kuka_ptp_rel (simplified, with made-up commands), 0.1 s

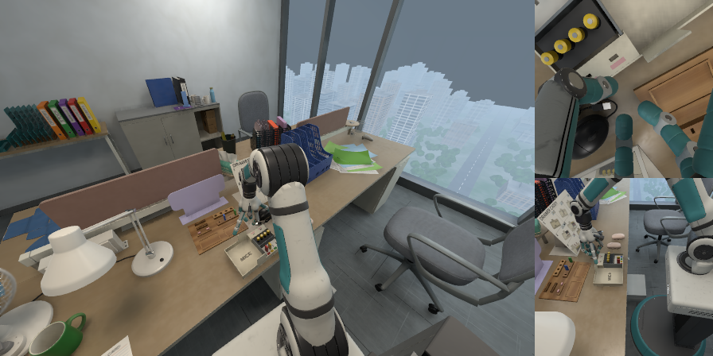R joints 12 30 101 3 55 -23, 561 -95 851, -11 7 -99, 98 16 -10, 29, tips 0 -23 147, 113 -37 129, 13 18 146, -13 19 146, -112 -37 129. Torso joints 589. Base. Camera 17 141 1550, 68 -42 -60, -52 -85 0

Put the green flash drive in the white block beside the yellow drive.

PTP_REL {A1 -0.80, A2 3.05, A3 -5.10, A4 0.28, A5 2.10, A6 1.50}
GRIP(29.2)
